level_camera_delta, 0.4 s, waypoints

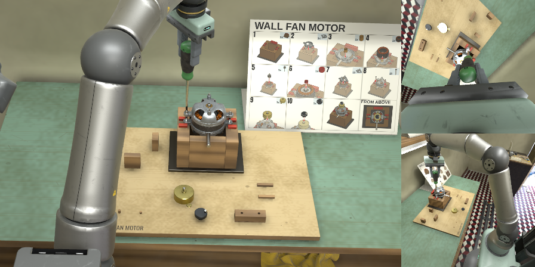R 9 864 1266, 0 100 5, -64 -4 77, 32. Base. Camera 1191, 3 65 76, 100 -4 0

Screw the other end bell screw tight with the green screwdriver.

R500508500501495500490 B500500500
